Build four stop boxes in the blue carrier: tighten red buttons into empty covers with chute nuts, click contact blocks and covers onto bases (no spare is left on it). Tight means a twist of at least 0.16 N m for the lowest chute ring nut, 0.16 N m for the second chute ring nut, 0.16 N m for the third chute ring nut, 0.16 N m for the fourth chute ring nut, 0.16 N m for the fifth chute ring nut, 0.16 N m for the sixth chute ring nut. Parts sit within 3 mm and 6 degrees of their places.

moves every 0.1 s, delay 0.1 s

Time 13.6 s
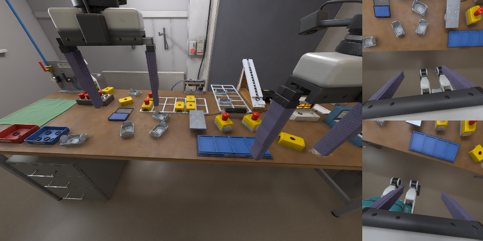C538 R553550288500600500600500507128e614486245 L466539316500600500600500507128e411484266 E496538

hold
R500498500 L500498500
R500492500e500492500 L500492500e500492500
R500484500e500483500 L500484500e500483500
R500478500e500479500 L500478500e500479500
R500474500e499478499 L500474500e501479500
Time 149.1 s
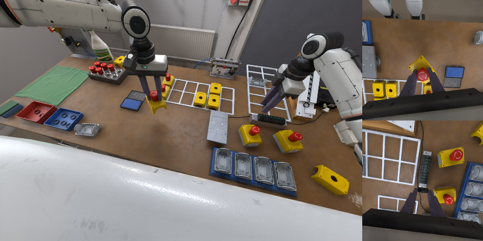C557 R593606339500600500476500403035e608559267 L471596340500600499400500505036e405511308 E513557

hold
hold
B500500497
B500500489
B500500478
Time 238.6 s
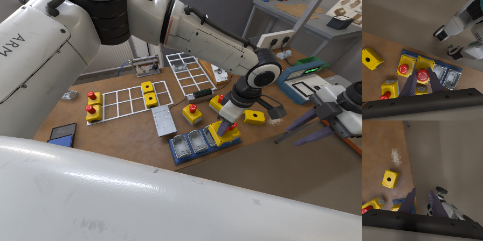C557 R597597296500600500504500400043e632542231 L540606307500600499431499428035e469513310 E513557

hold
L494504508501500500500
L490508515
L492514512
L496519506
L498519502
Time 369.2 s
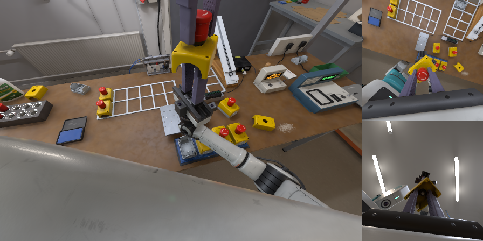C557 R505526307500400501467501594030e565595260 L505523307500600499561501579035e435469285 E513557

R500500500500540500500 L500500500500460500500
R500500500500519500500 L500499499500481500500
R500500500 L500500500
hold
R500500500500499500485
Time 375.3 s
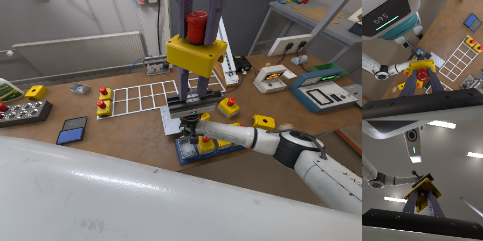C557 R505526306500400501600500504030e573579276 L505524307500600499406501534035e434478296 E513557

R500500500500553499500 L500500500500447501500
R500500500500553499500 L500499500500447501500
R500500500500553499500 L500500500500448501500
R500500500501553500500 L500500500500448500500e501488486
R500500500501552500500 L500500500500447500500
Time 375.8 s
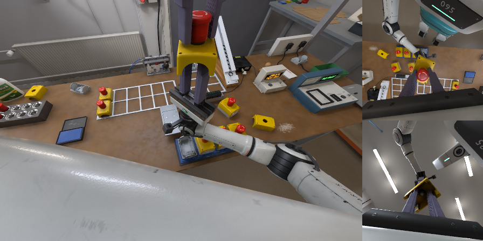C557 R505526306499400501555499416030e571587269 L505524307500600499421500438035e434472289 E513557

R500500500500552499500 L500499500500447501500
R500500500500553499500 L500500500500447501500e502495494
R500500499500553500500 L500500500500447501500e500500499
R500500500500553500500 L499500500500447500500e499501500
R500500500500553499500e493509490 L499500500500447500500e500500499
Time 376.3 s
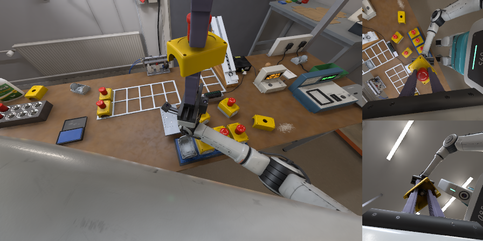C557 R505526306500400501458499409030e566594262 L505524307500600499512499401035e434469286 E513557

R500500500500553499500e497504494 L500499500499447500500e500500500
R500500500500553499500e499500499 L501500500499447501500e501501502
R500500500500553499500e501498502 L500500500500447501500e501500501
R501500500501552499500e502498502 L500500500500447500500e500499499
R500500500501552499500e500500501 L500500500500447500500e499500499
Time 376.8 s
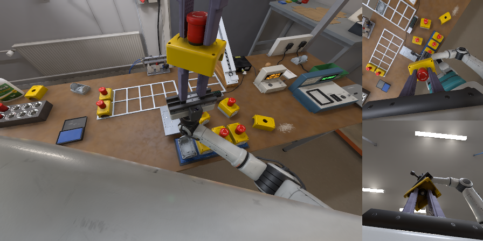C557 R505526306500400501401500489030e566595261 L505524307500600499591500459035e434469285 E513557

R500500500500553500500e499501499 L499500500500448500500e500501501
R500500500500553500500e499501499 L500500500500448501500e500500501
R500500500500553499500e500500500 L500500500499447500500e501499499
R500500500500553499500e500500499 L500500500499447500500e500500499
R500500500500553499500e499501499 L500499500500447500500e499501501
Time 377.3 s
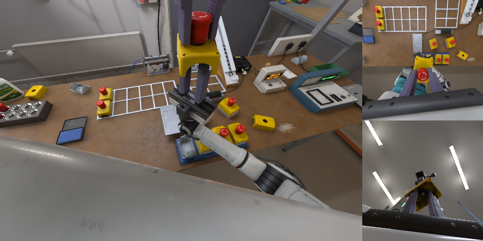C557 R505526306500400501439501579030e565595260 L505524307500600499583500556035e434469285 E513557

R500500500500553499500e499501499 L500500500500447501500
R500500500500541500500 L500500500500459501500
R501500499500519500500 L500499499500481500500
R500500500
hold
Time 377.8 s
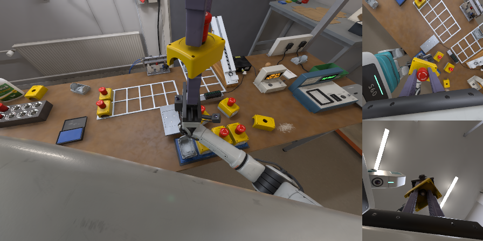C557 R505526306500400501503501600030e564597259 L505524307500600499529501596035e435467283 E513557

R500500500500500500485 L501500500500500500500
hold
L500500500
hold
hold
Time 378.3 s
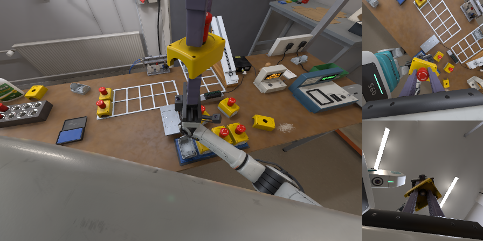C557 R505526306500400501503501600030e564597259 L505524307500600499529501596035e435467283 E513557

hold
hold
hold
R500500500500487500500 L500500501501512500500
R500500499500466501500e509490513 L500500501501534500500
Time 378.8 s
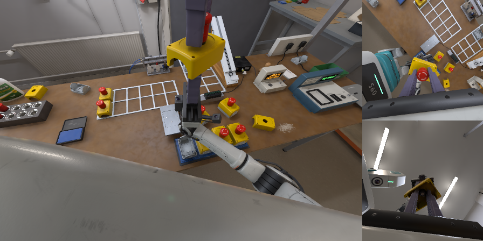C557 R505526307500400502500502600025e565596259 L505524307500600499531501595035e435468284 E513557

R500500500500452501500 L500500501500548499500
R500499500500447500500 L500500501500552499500
R499499500501447500500 L499500501501553499500
R500499499500447501500 L500500500501553499500e500512514
R500500499500447500500 L500500501500553500500
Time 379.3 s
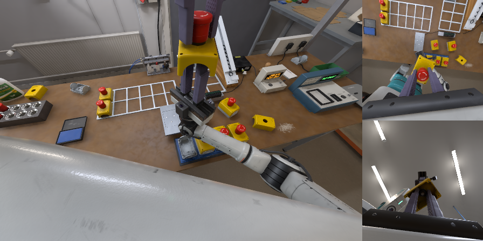C557 R505526307500400501419501559025e570589268 L505524307501600499595500532035e434475293 E513557

R500500499500447500500 L500500501501553500500e502512513
R500500500500447501500 L500500501501553500500
R499499499501447501500 L499500501501553500500
R500500499501447500500e504484513 L499500501501553500500e502508507
R500500499500447500500 L499500501501553500500e500502502
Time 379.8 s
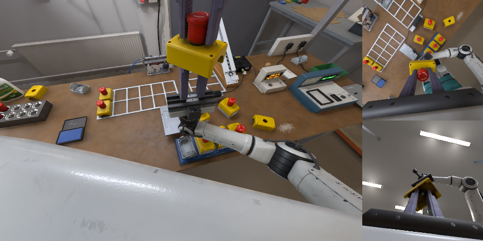C557 R505526307500400501408499462025e573581274 L505524307501600499576499435035e435482300 E513557

R500499499500447501500 L499500500501553500500e500499499
R500500499501447501500 L499500501501553500500e501500500
R501500499501447501500e500495504 L499500501501553500500e500499500
R501499499500447501500 L499500501501553500500e500499499
R501499499500447501500e500501500 L499499500501553500500e500499499
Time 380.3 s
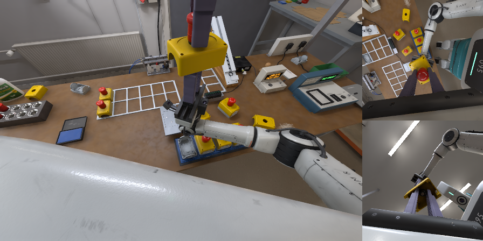C557 R505526307499400501485499401025e573575278 L505524307501600499484499401035e435483300 E513557

R501499499500447501500e499504497 L499500501501553500500e499498498
R501500499500447501500e500502498 L499500501501553500500e499498499
R501500499500447501500e499500500 L499500501501553500500e500500500
R500500499500447501500e500500501 L499500501501553499500e499499499
R500500499499447501500e500500501 L499500501501553499500e500501500
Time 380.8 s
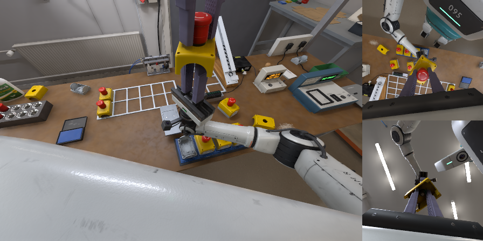C557 R505526307499400501576499435025e573576278 L505524307501600499407500462035e435482300 E513557

R500499499500446501500e500500500 L499499500501553500500e500500500
R501499499500446501500e499502498 L500500500501554500500e501499500
R501500499500447501500 L500500499500554500500e500500500
R500500500499446501500 L500500499500554500500
R500500501499457500500 L500500499500543499500e502508507
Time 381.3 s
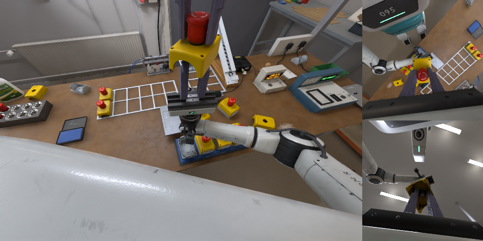C557 R505526306500400501595500530026e573574279 L505524307500600500418500558035e436484301 E513557

R499500502499479500500 L501500498499522499500
R499499500500494500500
hold
hold
R499500500500477500500 L501501500500523499500
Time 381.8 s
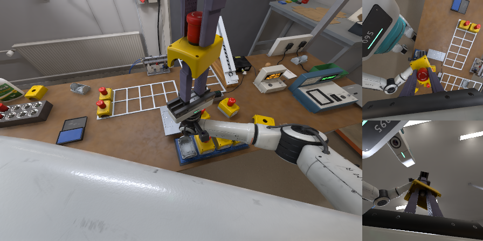C557 R506526306500400501583500556025e573573280 L505524307500600499438501579035e436485302 E513557

R499500500500458500500 L501500500500542499500e504511508
R499500500500469500500 L500500501500531500500
L500500500
hold
hold
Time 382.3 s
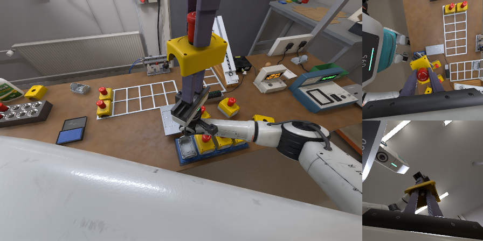C557 R506526307500400501554501584025e573570281 L505524307500600499475501597035e437488304 E513557

hold
R500500499500500500510
R500499499500500500506
hold
hold
hold
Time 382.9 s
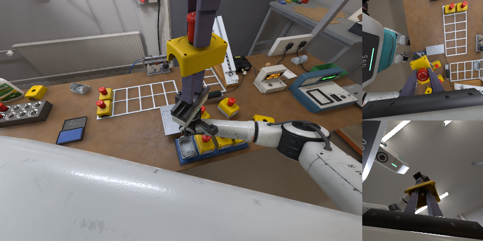C557 R505526306500400501554501584035e573570281 L505524307500600499475501597035e437488304 E513557

R500500500
hold
hold
L500489500500492500500
L500479500500484500500
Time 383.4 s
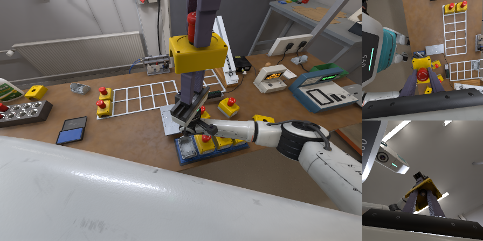C557 R505526306500400501554501584031e573570281 L505522307500600499470501595035e437487304 E513557

L498475501500481500500e503484488
L493477502500480500500e497483486
L477486506501478500500e480488489
L460495509501476500500e463496492
L450500511500475500500e455500492
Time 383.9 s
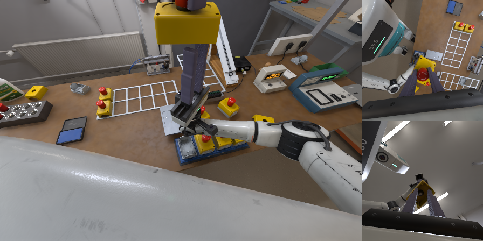C557 R505526306500400501554501584031e573570281 L495513309501600500434501575035e429480298 E513557

R501499503499500500515 L447502511499474501500e454500488
R510495517494503502500 L450509511499473501500e454499482
R519492534488507504500 L454518510500474501500e457505484
R525490546484510504500 L464532509500478501500e463515492
R529490553481511504500 L474544508500481501500e469520497
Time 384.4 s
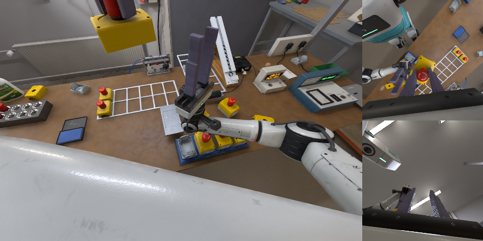C557 R513522320505402517561516577046e577570281 L469522315501600499406501535035e405484291 E513557

R531492555480511505500 L480549508500482501500e473521499
R532495555479510505500 L482549507500482500500e475521499
R531500555478508505500 L484551505500481500500e478521499
R532504555477507505500 L488552505500481500500e483521500
R532509555476505505500 L493553505500481500500e488519502
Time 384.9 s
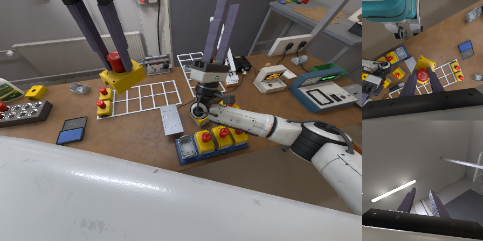C557 R530521351519417552570549552046e582569279 L460551318501600499400501499035e392496290 E513557

R533513554476503506500 L496553503500480500500e491520505
R532519552475502508500 L501553502500480500500
R532524551474501509500 L504553502500481500500
R532530548474499511500 L508553501501481500500
R531535543474499513500e507496499 L511551500501481500500e510511513
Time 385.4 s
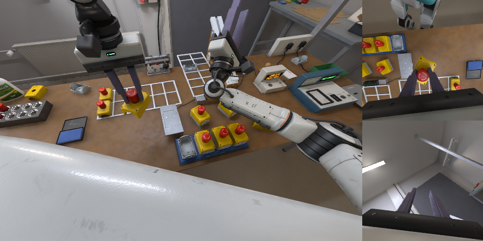C557 R548532379532453582561576520046e586568278 L461581319500600499407500462035e390506295 E513557

R529539536475498514500e506495500 L510542500500484500500e511508513
R527541531476498516500e505496500 L508532500500488500500e509507511
R524545524476499517500e503496501 L505517500500493500500
R521546518476500518500e502496501
R519546511476500518500e502496501 L500499500
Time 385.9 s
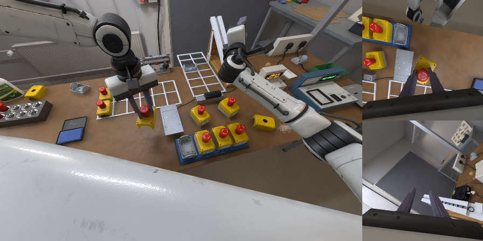C557 R562555395537505593534592481046e588566278 L464596319500600499416499445035e395509300 E513557

R516546505476500517500e502496501
R515547498475501514500e502494502
R513546492474501512500e501493503
R510544485473500510500e501492503
R508541480473499510500
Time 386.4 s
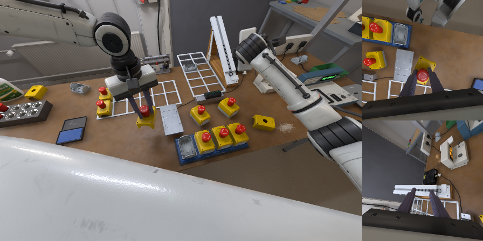C557 R570581393530556577511578439046e589562280 L464596319500600499416499445035e395509300 E513557

R507537475473499510500
R504534470473499509500
R502528465473499509500
R501522461473499510500
R501516458473499510500
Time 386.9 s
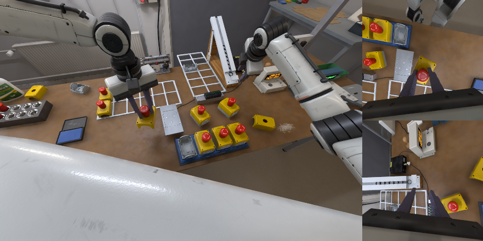C557 R573598375515591539502539408046e588559282 L464596319500600499416499445035e395509300 E513557

R501511457473499509500
R500506459475499509500
R499503464479499508500
R500501478487500504500
hold
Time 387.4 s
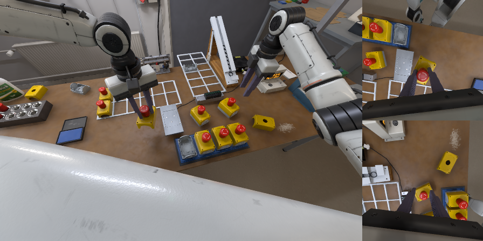C557 R573601356500600500501500400046e585554285 L464596319500600499416499445035e395509300 E513557

hold
R500500501500500500500
hold
R500500500
hold
B500500501
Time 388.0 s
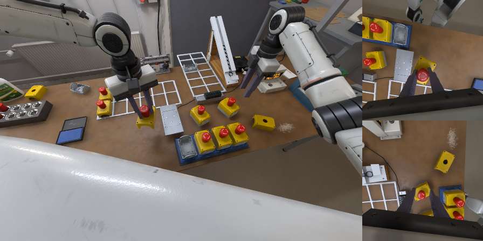C557 R573601356500600499501499400046e585553285 L464596319500600499416499445035e395509300 E513557

B500500510
B500500526
L499500500 B500500543
R498499501 B500500555
R498499501 L499500499 B500500561
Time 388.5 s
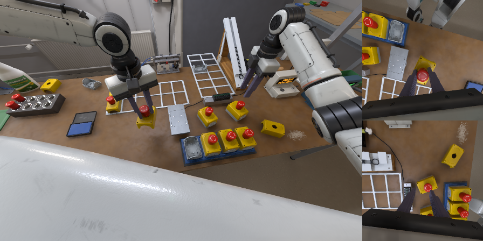C557 R572601356500600499501499400046e585553285 L464596319500600499416499445035e394509300 E513557

B500500560
B500500553
B500500540
B500500522
R502501499
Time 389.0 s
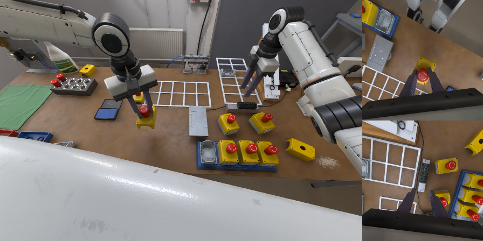C557 R572601356500600499501499400046e585553285 L464596319500600499416500445035e395509300 E513557

L502500501
hold
L500500500
hold
hold
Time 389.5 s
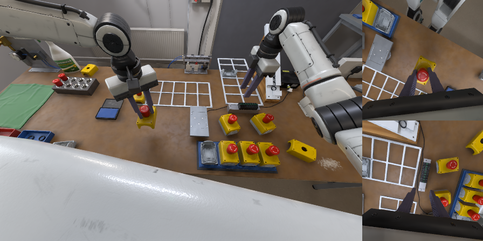C557 R573601356500600499501499400046e585553285 L464596319500600499416499445035e395509300 E513557

hold
R503510499
R506520497500501500500
R507526496500502500500
R506527497
R503525499
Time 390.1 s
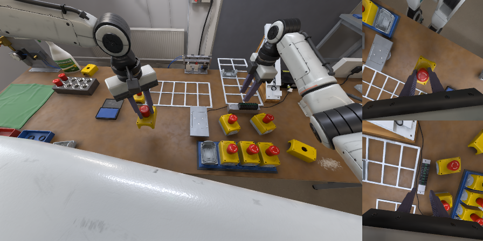C557 R575610354500600499499499400046e587559282 L464596319500600499416499445035e395509300 E513557

R501519500
R500511499
hold
hold
hold
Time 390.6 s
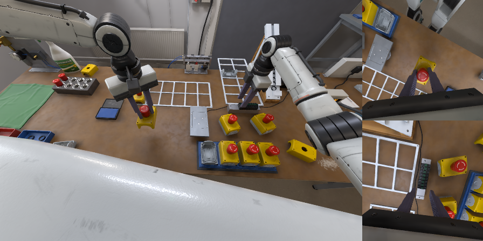C557 R575617354500600499499499400046e586561281 L464596319500600499416499445035e395509300 E513557

R500504502500502500500
R501509503501503500500
R501513502
R501516501
R500514500
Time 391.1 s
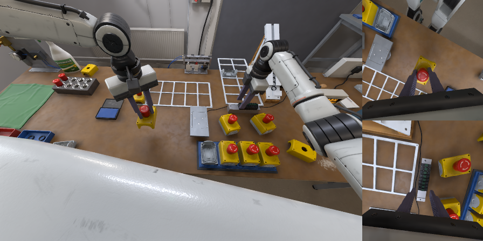C557 R576623355500600500497500400046e585563281 L464596319500600499416499445035e395509300 E513557

R499510500
R499505500
hold
hold
R500500500500500500479
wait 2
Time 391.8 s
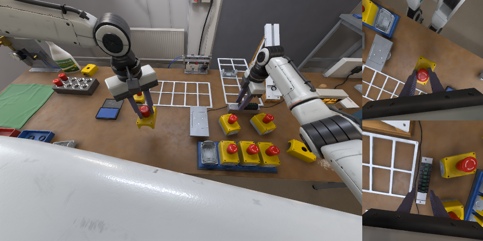C557 R576626355500600500497500400046e585564281 L464596319500600499416499445035e395509300 E513557

hold
hold
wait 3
R500489500
R500478500
R499473499500498500500
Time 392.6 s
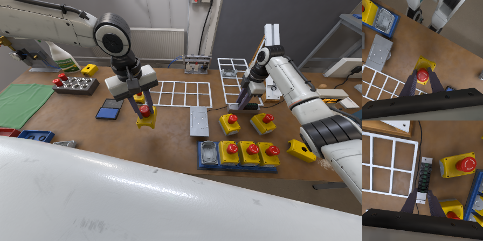C557 R576622355500600500497500400035e586563281 L464596319500600499416499445035e395509300 E513557

R497475496500494500500
R491479488500483500500
R485484479499470500500e515503491
R481489474499463500500e518501490
R480490473499461501500e522493490
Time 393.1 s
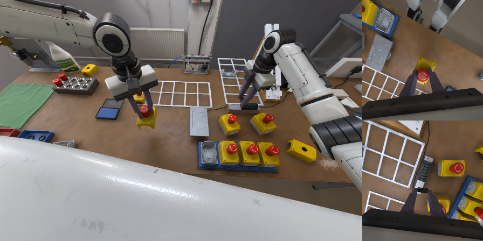C557 R571610348501600501530501405035e592562278 L464596319500600499416499445035e395509300 E513557

R479492472498460501500e525483491
R479493471498459501500e524478493
R479495470499459501500e518486493
R479496471499460501500e514487494
R479497471499460500500e510487497
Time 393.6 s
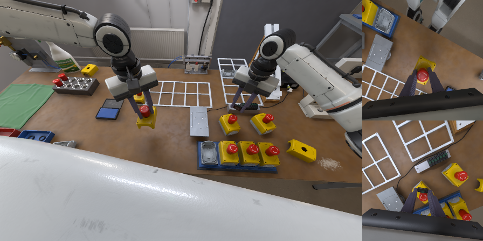C557 R559607333500600501588500453035e604554273 L464596319500600499416499445035e395509300 E513557

R479498472499459500500
R480500472498459501500
R480501472499460501500
R480503471499460500500
R480505471499460500500
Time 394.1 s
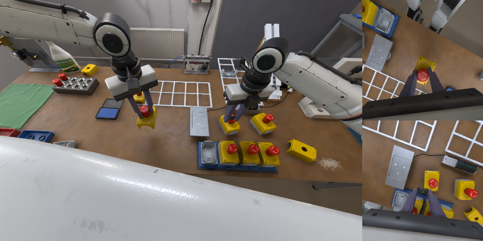C557 R548606317500600500596500530035e606553272 L464596319500600499416499445035e395509300 E513557

R480506471499460501500
R480507472499460501500
R480509472500460501500
R480510472500460500500
R481512472499461500500e494502504
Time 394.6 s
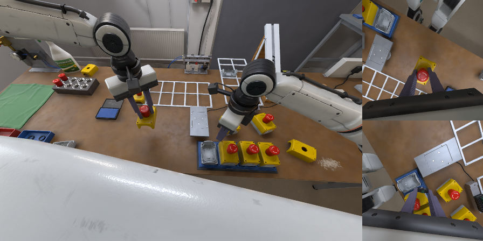C557 R537610301500600500547500588035e605556272 L464596319500600499416499445035e395509300 E513557

R482515474499465501500
R489521484500478501500
R495524493500491500500
R499515498500497500500
R500505500
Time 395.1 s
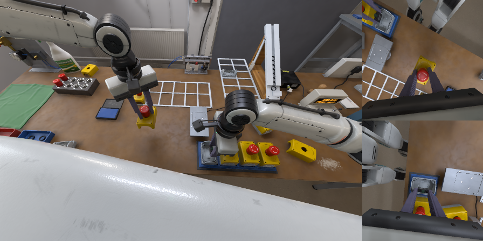C557 R530621291500600499504501600035e602560272 L464596319500600499416499445035e395509300 E513557

hold
hold
R500507501
R500514501
R500514501501501501500
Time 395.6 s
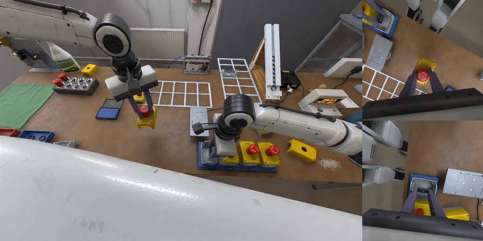C557 R531624291500600499504501600035e603562271 L464596319500600499416499445035e395509300 E513557

R500511500
R501509500500500500500
R501508500
R500505500
hold
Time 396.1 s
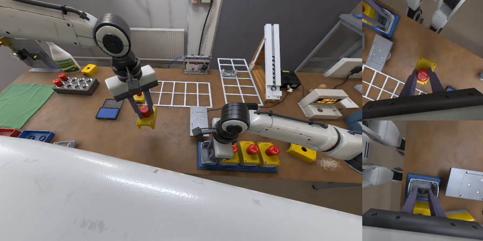C557 R531629292500600500505500600035e603563270 L464596319500600499416499445035e395509300 E513557

hold
R500500500
R499499501
R499500501
R500502500
R500503500
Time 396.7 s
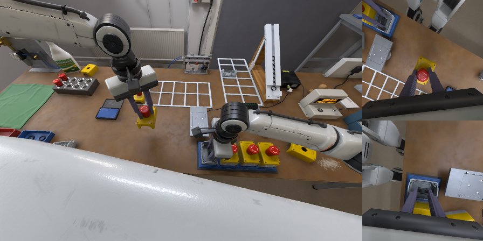C557 R531629292500600499505501600035e603564270 L464596319500600499416499445035e395509300 E513557

hold
R500500500
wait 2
R500503500
R500505500
R500508500
R500510499
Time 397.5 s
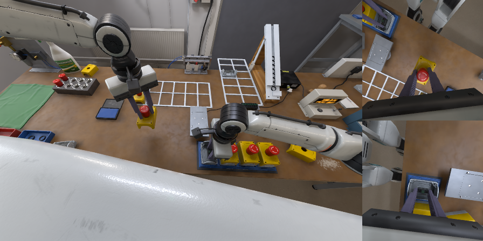C557 R531630292500600500504500600035e603564270 L464596319500600499416500445035e395509301 E513557

hold
hold
R501505500
R501501500
R501498500
R501496500
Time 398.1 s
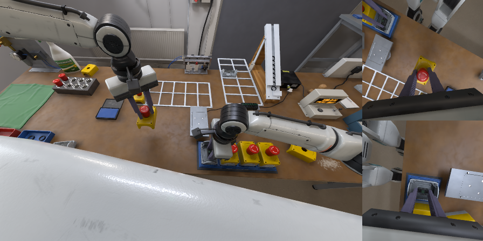C557 R531629292500600500505500600035e603564270 L464596319500600499416499445035e395509300 E513557

R500496500
hold
hold
hold
R500502500
R500504500500500500510
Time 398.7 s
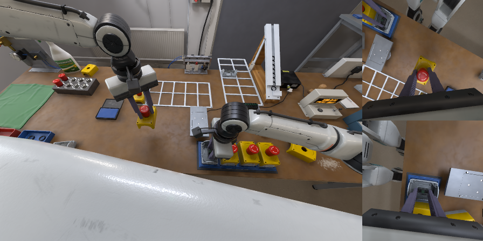C557 R531629292500600500505501600035e603564270 L464596319500600499416499445035e395509300 E513557

R500503500500500500508
hold
hold
hold
hold
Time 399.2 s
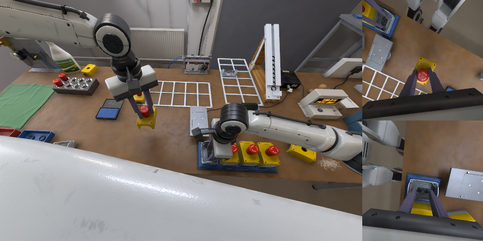C557 R531629292500600500505501600043e603564270 L464596319500600499416499445035e395509300 E513557

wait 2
R500489500
R500478500
R501475500
R504475501 L503500499
R510470502 L516502495
